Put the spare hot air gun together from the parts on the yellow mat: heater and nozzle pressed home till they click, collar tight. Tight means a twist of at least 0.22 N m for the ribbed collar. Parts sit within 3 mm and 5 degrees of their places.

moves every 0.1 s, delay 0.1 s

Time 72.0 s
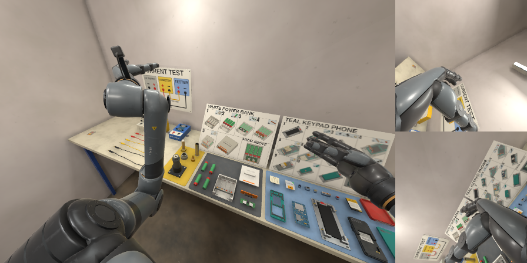C534 R577554319434489574569531566096t517487622i529606624m506607625r482607621e608596193 L450514373535483592593495464096t517513622i529394624m506393625r482393621e455611312 E534534

hold
B501500503
B504500512
B508500524
L499501502 B512500536
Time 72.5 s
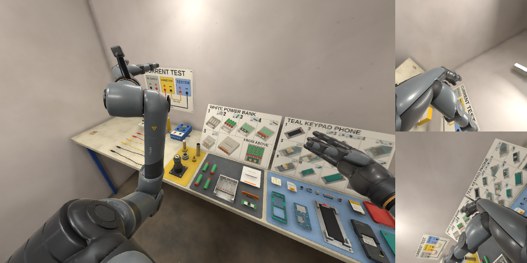C534 R577554319434489574569530566096t517487622i529606624m506607625r482607621e608596192 L450514373535483592593496464096t517513622i529394624m506393625r482393621e456611313 E534534

R499501503 B515501546
L499501501 B518501555
B521501562
L499500500 B523501567
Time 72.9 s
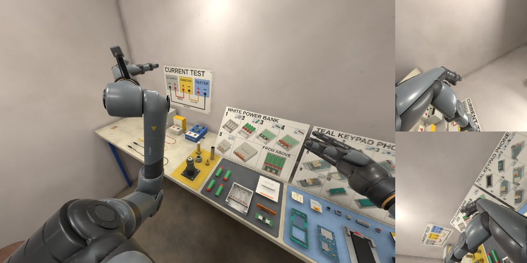C534 R577554319434489574569530566096t517487622i529606624m506607625r482607621e607596190 L449514373534483592593495464096t517513622i529394624m506393625r482393621e457611312 E534534

R499500501 B524502573
L499500500 B525502577
B526502577
B526502575
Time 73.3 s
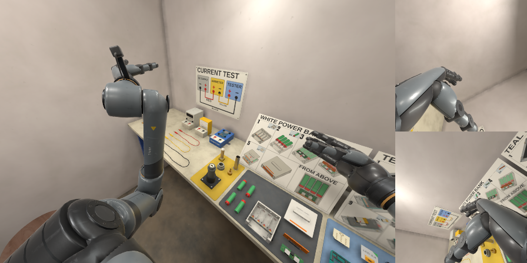C534 R576554319434489574569531566096t517487622i529606623m506607625r482607621e607596189 L449514373535483592593495464096t517513622i529394624m506393625r482393621e457611312 E534534

B525502573
B523502568
B522502562
B519501555
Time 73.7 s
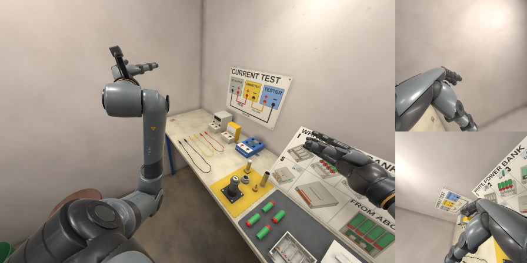C534 R576554319434489574569531566096t517487622i529606623m506607625r482607621e608596193 L449514373535483592593495464096t517513622i529394624m506393625r482393621e455611312 E534534

L500500500 B516501546
R501499498 B512501536
B509501526
L501499499 B505500514
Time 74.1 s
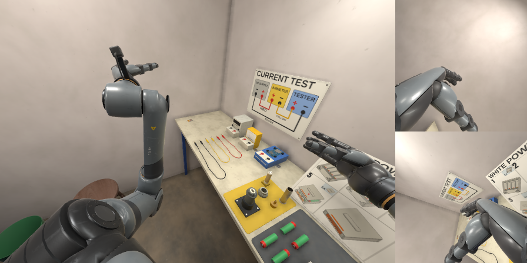C534 R576554319434489574569531566096t517487622i529606623m506607625r482607621e608596191 L449514373535483592593495464096t517513622i529394623m506393625r482393621e456611312 E534534

R501500498 L502499499
hold
hold
hold
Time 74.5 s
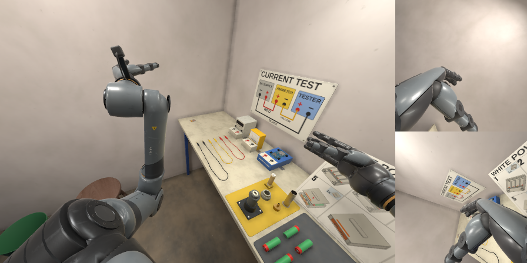C534 R577554319434489574569531566096t517487622i529606623m506607625r482607621e608596193 L450514373535483592593495464096t517513622i529394623m506393625r482393621e455611312 E534534

hold
hold
hold
E499500
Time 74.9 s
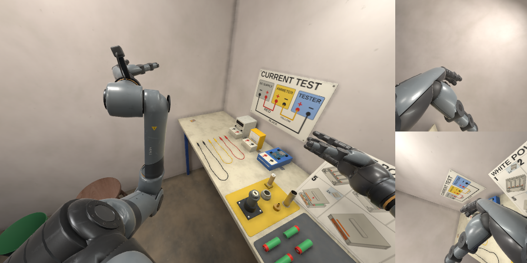C534 R577554319434489574569531566096t517487622i529606623m506607625r482607621e608596193 L450514373535483592593495464096t517513622i529394623m506393625r482393621e455611312 E534534

E486502
E458506
E426511
E404514
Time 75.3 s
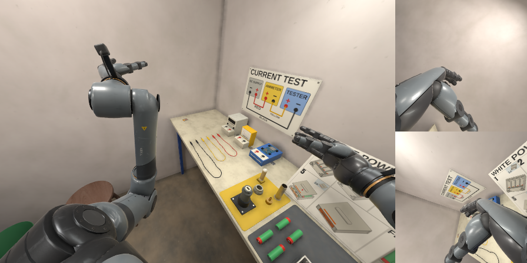C535 R567553326427489567562531572096t517487622i529606623m506607625r482607621e611596204 L435514367525483595596495474096t517513622i529394623m506393625r482393621e447611307 E528534

E402514
E420511
hold
hold
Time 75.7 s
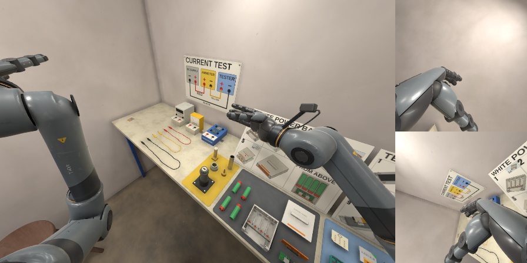C538 R524552346407489534530531590096t517487622i529606623m506607625r482607621e611595250 L386512333487483598599495513096t517513622i529394623m506393625r482393621e420610282 E506538

hold
hold
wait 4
Lr500504501
Lr502523500
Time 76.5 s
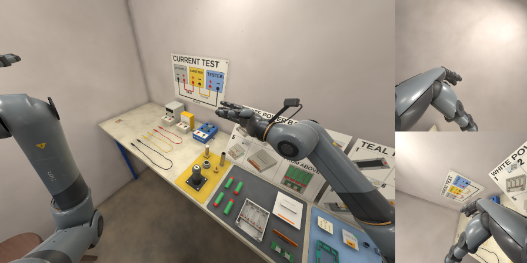C538 R518552347405489530526531592096t517487622i529606623m506607625r482607621e610595255 L382512328482483597598495517096t517513622i529394623m506393625r482393621e418609279 E503538

Lr505557482
Lr504558456
Lr502536452
hold
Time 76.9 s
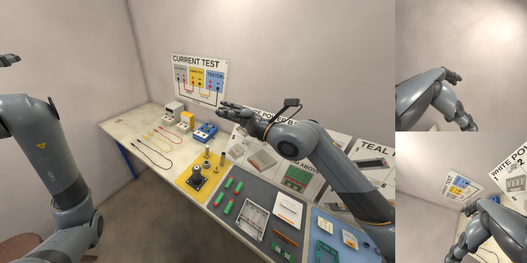C538 R518552347405489530526531592096t517487622i529606623m506607625r482607621e610595255 L382512328482483597598495517096t517513622i529394623m506393625r487450601e418609279 E503538

hold
Lr500500494
Lr500500495
Rr500497501
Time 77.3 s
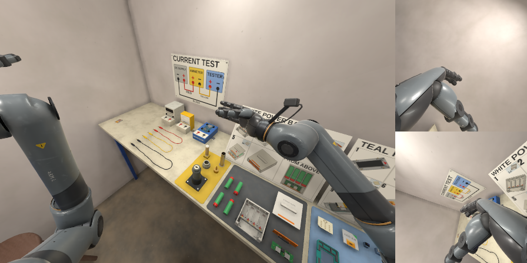C538 R518552347405489530526531592096t517487622i529606623m506607625r482607621e610595255 L382512328482483597598495517096t517513622i529394623m506393625r487460569e418609279 E503538

Rr502477499 Lr500500499
Rr505443481
Rr504441456
Rr502464452
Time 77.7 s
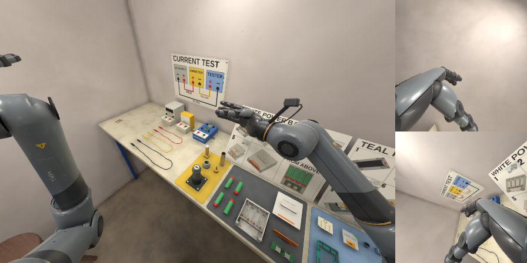C538 R518552347405489530526531592096t517487622i529606623m506607625r486561611e610595255 L382512328482483597598495517096t517513622i529394623m506393625r487460567e418609279 E503538

hold
Rr500499486
hold
Re503495500
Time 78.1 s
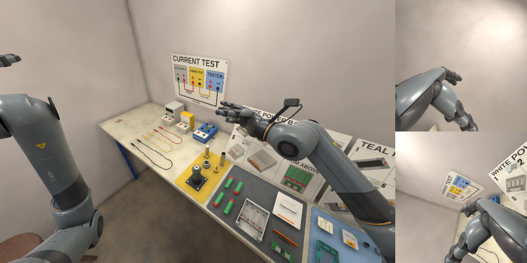C538 R518552347405489530526531592096t517487622i529606623m506607625r487540570e610595255 L382512328482483597598495517096t517513622i529394623m506393625r487460567e418609279 E503538

Re513481499
Re520467499
Re520461499
Re517461499
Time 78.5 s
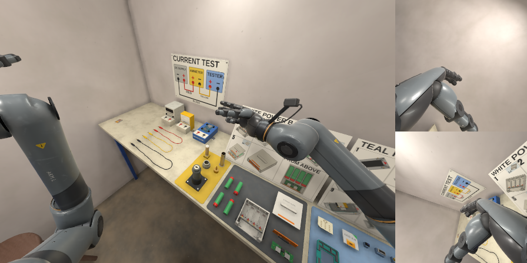C538 R518552347405489530526531592096t517487622i529606623m506607625r487540567e615587255 L382512328482483597598495517096t517513622i529394623m506393625r487460567e418609279 E503538

R500499500e514461499
Re511462499
Re508465499
Re506468499
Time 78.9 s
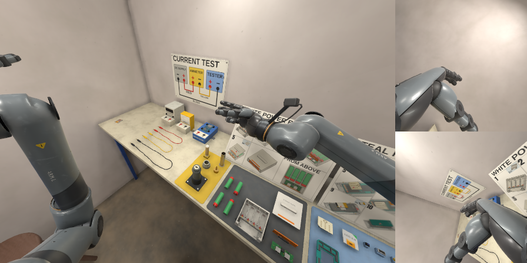C538 R518552347405489530525531592096t517487622i529606623m506607625r487540567e622570254 L382512328482483597598495517096t517513622i529394623m506393625r487460567e418609279 E503538

Re503470500
Re503472499
Re502476499
Re500478499
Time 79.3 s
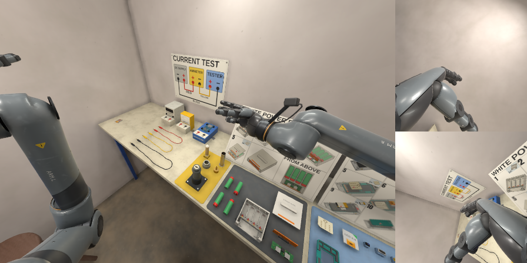C538 R518552347405489530525531592096t517487622i529606623m506607625r487540567e623557254 L382512328482483597598495517096t517513622i529394623m506393625r487460567e418609279 E503538

Rt500501500e500478499 Lt500499500
R500502501500499498500t500506502i499494501m500494500e500481499 L502501502499501501500t500494502i499506501m500506500
R500505503501498496500t500511502i499489501m500488500e498484502 L504502505497503502500t500489502i499511501m500512500
R500510506502496494500t500514501i499489500m500488500e497485505 L507503508496505504500t500486501i499511500m500512500
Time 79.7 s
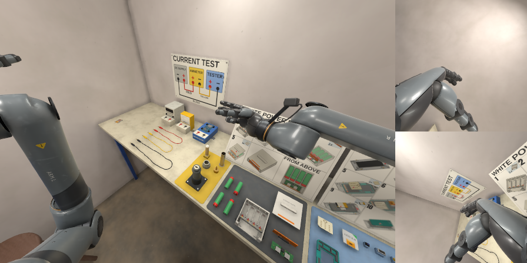C538 R518553347405490529525530592096t517489622i529604624m506605625r487540567e623548254 L382512328483483597599496517096t517511622i529396624m506395625r487460567e418609279 E503538

R500514508503495491500t500511500i499488500m500488500e495481508 L511504511494506506500t500489500i499512500m500512500
R500515509503494490500t500509499i499488500m500488500 L513506513493507507500t500491499i499505500m500511500
R500514509503494490500t500510500i499494500m500489500 L512506512493507506500t500495500i499506500m500505500
R500514509503495491500t500507500i500495500m500495500 L510506510494507506500i500501500m500501500
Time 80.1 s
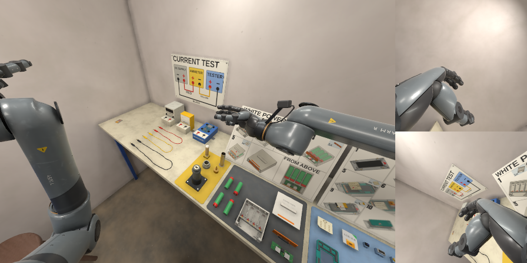C538 R518559350402500522521524595067t517504624i527587625m506589625r487540567e621539257 L387515333492491599600505508068t517496624i527411625m506411625r487460567e416611276 E503538

R500514508502495492500t500503500i500498500m500499500 L510506509494507506500t500494500i500504500m500501500r500500499
R500515508502495490500t500499500i500499500m500499500 L512506510494507506500t499500500i500501500m500501500r500499500
R500519511503493487500t500502500i500498500m500498500 L516509514492509508500t500495500i500504500m500504500r500500499
R499524513504492485500t500510499i500495500m500495499r500501498 L519513516490511510500t500501500i500501500m500502500r500500501
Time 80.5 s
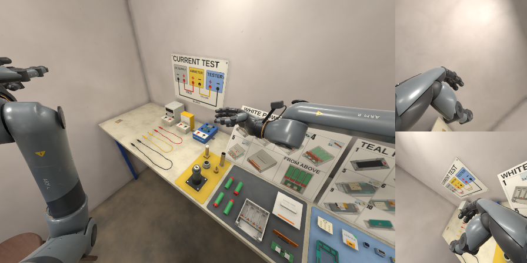C538 R518565354402513514516517597057t517510624i527583625m506583625r487540567e616527262 L392518338503500600599515497061t517491624i527414625m506413625r487460566e415611274 E503538

R499525514504491484500t500502500i500499500m500499500r500501500 L520515517490511510500
R499525514504491484500 L521515516490511510500e489500491
R499524514504491484500r500500501 L521516514490512511500
R499525514504491484500 L521517513490512510500
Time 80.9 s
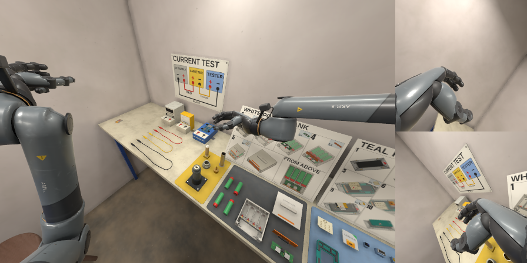C538 R518577359406535502505508600051t517514624i527581625m506581625r487541567e606517271 L402524345518517597593528478059t517491624i527415625m506415625r487460567e411611270 E503538

R498524514505491484500 L521518512490512510500r500500499
R498524514505491484500e472492521 L522520512490513510500
R498525513504491484500e469492521 L522520511491513510500
R498524513504491484500e470495520 L522521509491512510500
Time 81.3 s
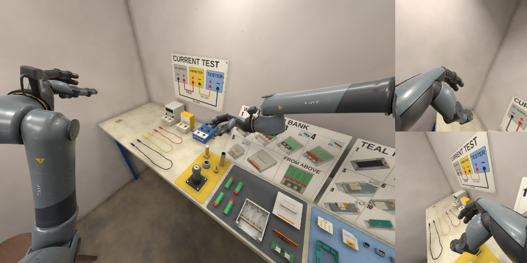C538 R518588365418557492491502600053t517512624i527582625m506581625r487541567e595513281 L412533350531535588582538456060t517492624i527415625m506415625r487460567e407611267 E503538

R498525513505491485500e470498519 L521522508490513510500
R498525513505491485500e467500519 L522522507491513510500
R497525513505491484500 L522524506491513510500
R497524513505492484500 L521525505491514509500
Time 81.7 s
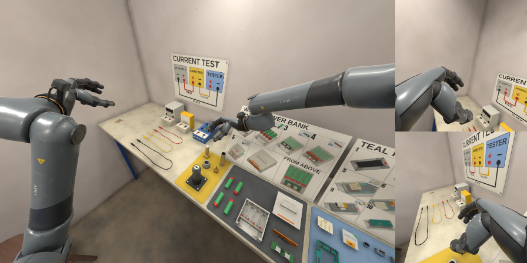C538 R518600371435575485477499597053t517512624i527582625m506581625r487541567e581512290 L422543354540552575565542436060t517492624i527415625m506415625r487460566e404610264 E503538

R497524512504492485500 L521525504491514508500
R498522511504492487500e469506512 L521526502491514509500
R498515508503495491500 L521527501491514509500
R499508504502497494500 L520527500492514508500
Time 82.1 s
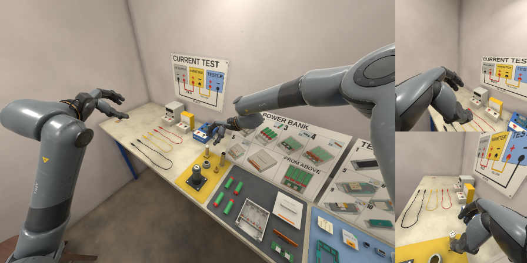C538 R518612377457589483463500593053t517512624i527582625m506581625r487541567e565515297 L433557355546570555540539417060t517492624i527415625m506415625r487460566e401609261 E503538

R500504501 L520527498492515507500
L520528497492515507500
L520529496492515507500
L519529494491515506500
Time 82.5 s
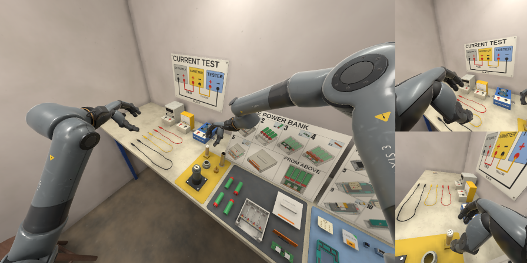C538 R518614377461591483461500592053t517512624i527582625m506581625r487541567e564516298 L441568354547580538519533408060t517492624i527415625m506415625r487460566e399608260 E503538

L518530493491516505500
L518530492492516505500
L518529490492516504500
L517529488492516503500
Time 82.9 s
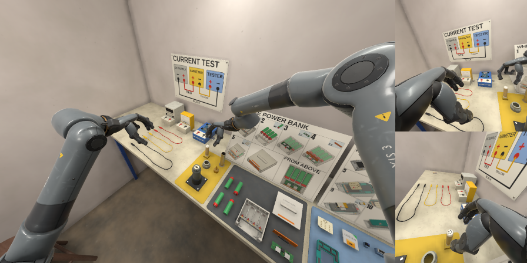C538 R518614377461591483461500592053t517512624i527582625m506581625r487541567e564516298 L450582350546587516494521403060t517492624i527415625m506415625r487460566e398608259 E503538

L516529487492516503500
L516530486491516502500
L515528485492516501500
L513525485493514500500
